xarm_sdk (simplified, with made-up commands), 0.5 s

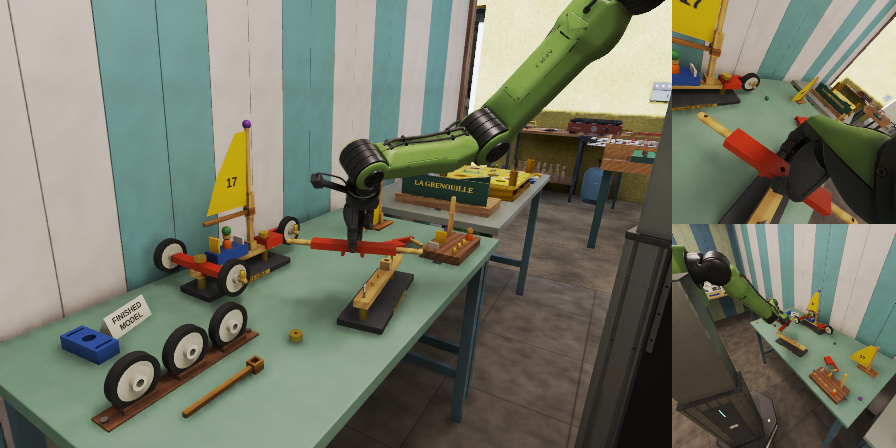R 350 -505 172, -3 -5 -100, -72 -69 6, 22, tips 17 28 124, 23 66 125, 6 65 124, -10 43 55. Base. Camera 950 133 493, -62 -72 -31, -76 64 3
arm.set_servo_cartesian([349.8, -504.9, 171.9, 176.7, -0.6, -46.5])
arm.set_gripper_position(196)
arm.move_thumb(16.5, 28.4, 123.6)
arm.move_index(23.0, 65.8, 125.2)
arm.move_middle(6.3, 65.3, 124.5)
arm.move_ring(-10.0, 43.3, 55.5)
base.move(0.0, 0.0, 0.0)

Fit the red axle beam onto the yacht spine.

arm.set_servo_cartesian([352.8, -490.6, 161.1, 177.4, -0.9, -50.9])
arm.set_gripper_position(64)
arm.move_thumb(18.5, 55.4, 113.6)
arm.move_index(21.4, 51.2, 119.9)
arm.move_middle(5.3, 53.3, 120.5)
arm.move_ring(-10.0, 43.3, 55.4)
